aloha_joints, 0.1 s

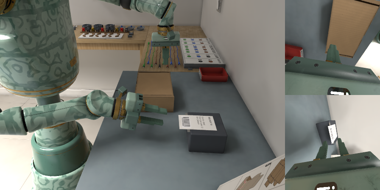R joints 0 29 -27 106 -26 -31 -20, 501 -216 100, 96 14 -26, 26 3 97, 33. L joints 75 23 -81 82 105 -107 3, 511 107 161, 4 0 -100, -100 -2 -4, 0. Torso joints 438. Base. Camera 506 -801 518, -9 86 -50, 100 10 -2
[1.310, 0.397, -1.411, 1.429, 1.839, -1.868, 0.053, 0.00, 0.000, 0.512, -0.476, 1.845, -0.459, -0.536, -0.348, 0.30, 0.438, 0.000, 0.000, 0.000]

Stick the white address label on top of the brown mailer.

[1.320, 0.407, -1.413, 1.420, 1.895, -1.897, 0.051, 0.00, 0.015, 0.505, -0.479, 1.818, -0.476, -0.519, -0.353, 0.30, 0.438, 0.000, 0.000, 0.000]
